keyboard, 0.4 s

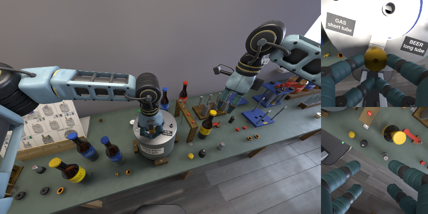R 253 299 312, 0 100 0, 65 0 76, 35, tips 18 -26 131, 19 26 131, -19 26 131, -19 -26 131. L -36 406 256, -1 100 1, 99 1 12, 22, tips 18 20 130, 19 -18 130, -19 -5 130, -19 5 130. Base. Head 0 45. Camera 1370, 0 71 70, 100 0 0

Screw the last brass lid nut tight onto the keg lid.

R> x1 L> f9 s1 x15
